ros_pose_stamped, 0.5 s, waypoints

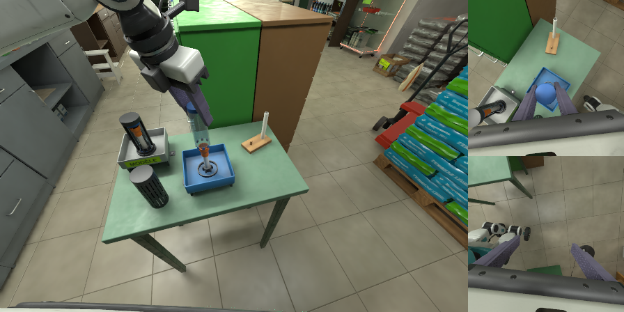R 251 -436 1111, 0 0 -100, 0 -100 0, 128. L 495 102 1103, 30 -18 -94, -52 -85 0, 41. Base. Camera 149 3 1345, 67 3 -74, 4 -100 0
right_pose: {position: {x: 0.2507, y: -0.4355, z: 1.1108}, orientation: {x: -1.000, y: 0.000, z: 0.000, w: 0.000}}
right_gripper: {position: 0.1280}
left_pose: {position: {x: 0.4955, y: 0.1017, z: 1.1031}, orientation: {x: 0.948, y: -0.266, z: 0.169, w: 0.048}}
left_gripper: {position: 0.0409}
base: {forward: 0.0000, left: 0.0000, turn_left: 0.000}

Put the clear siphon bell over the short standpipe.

right_pose: {position: {x: 0.2509, y: -0.4353, z: 1.1108}, orientation: {x: -1.000, y: 0.000, z: 0.000, w: 0.000}}
left_pose: {position: {x: 0.4956, y: 0.1014, z: 1.0164}, orientation: {x: 0.948, y: -0.265, z: 0.170, w: 0.048}}
left_gripper: {position: 0.0011}
base: {forward: -0.0004, left: 0.0000, turn_left: 0.000}
